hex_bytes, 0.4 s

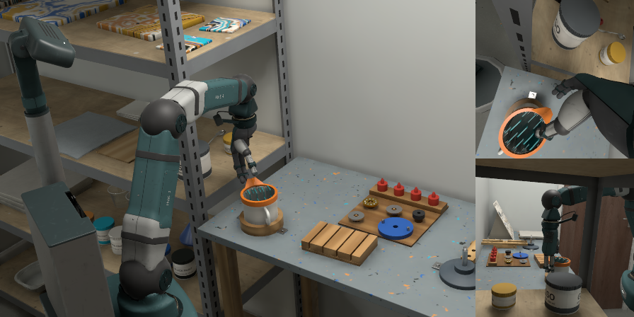R -61 958 1746, 24 80 -55, -31 60 73, 76, tips 15 0 124, 24 91 126, 7 92 125. Base. Camera 1074, -4 46 89, 100 10 0

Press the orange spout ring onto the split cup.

8096A372773C884A0D31C800800800800800800800800800800800800
